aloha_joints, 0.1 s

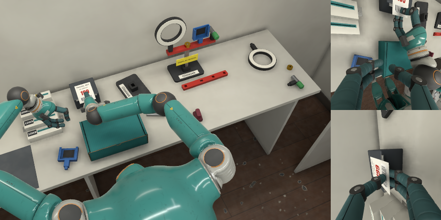R joints 97 16 -92 66 28 -62 -82, 684 63 81, 84 1 -54, -54 1 -84, 0, tips 0 -7 145, 12 8 146, -12 9 146. L joints 100 69 -83 86 -55 69 -61, 532 184 183, -2 -47 -88, -5 -88 47, 12, tips 0 15 145, 12 -14 147, -12 -14 147. Torso joints 464. Base. Camera -327 101 1307, 54 -23 -81, -39 -92 0
[1.739, 1.212, -1.450, 1.503, -0.954, 1.206, -1.067, 0.09, 0.000, 0.015, 0.145, 0.012, -0.014, 0.147, -0.012, -0.014, 0.147, 1.689, 0.283, -1.610, 1.155, 0.494, -1.090, -1.425, 0.00, 0.000, -0.007, 0.145, 0.012, 0.008, 0.146, -0.012, 0.009, 0.146, 0.464, 0.000, 0.000, 0.000]

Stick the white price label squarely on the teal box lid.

[1.739, 1.213, -1.450, 1.503, -0.954, 1.206, -1.067, 0.09, 0.000, 0.015, 0.145, 0.012, -0.014, 0.147, -0.012, -0.014, 0.147, 1.692, 0.282, -1.612, 1.157, 0.489, -1.095, -1.422, 0.00, 0.000, 0.001, 0.141, 0.012, 0.003, 0.144, -0.012, 0.003, 0.144, 0.464, 0.000, 0.000, 0.000]
